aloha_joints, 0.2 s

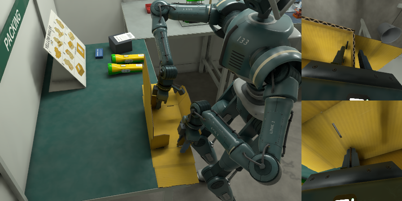R joints 93 21 -125 111 66 -62 112, 399 -82 817, 22 -5 -98, 23 97 0, 2. L joints 39 52 -67 130 40 -88 68, 351 181 829, 27 -1 -96, 5 100 0, 41. Torso joints 402. Base. Camera 603 864 1737, -13 -73 -67, -98 18 -1
[0.672, 0.905, -1.177, 2.277, 0.695, -1.536, 1.186, 0.37, 1.623, 0.366, -2.174, 1.935, 1.148, -1.077, 1.958, 0.02, 0.402, 0.000, 0.000, 0.000]

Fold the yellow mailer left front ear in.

[0.703, 0.864, -1.163, 2.183, 0.726, -1.519, 1.134, 0.37, 1.592, 0.360, -2.187, 1.907, 1.144, -1.055, 1.954, 0.00, 0.400, 0.000, 0.000, 0.000]
